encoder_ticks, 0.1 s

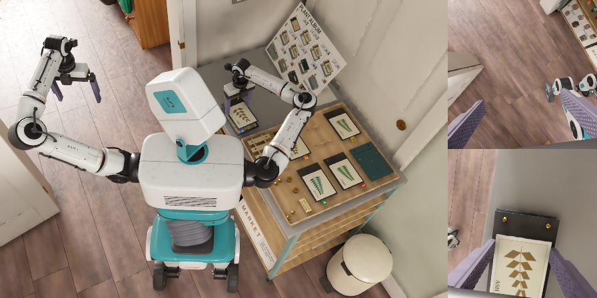R joints 99 33 -101 87 -82 84 23, 513 -166 51, 0 0 -100, 51 -86 0, 91. L joints 11 134 4 98 136 -98 9, 324 433 313, 0 0 -100, 0 -100 0, 128. Torso joints 316. Base. Camera -583 -67 1476, 52 -3 -85, 2 -100 4
3173,2422,895,3042,1112,3004,2309,91,2169,3571,2096,3163,3590,933,2147,128,316,0,0,2048

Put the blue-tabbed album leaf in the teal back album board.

3170,2422,894,3042,1109,3001,2310,81,2169,3571,2096,3163,3590,933,2147,128,316,0,0,2048
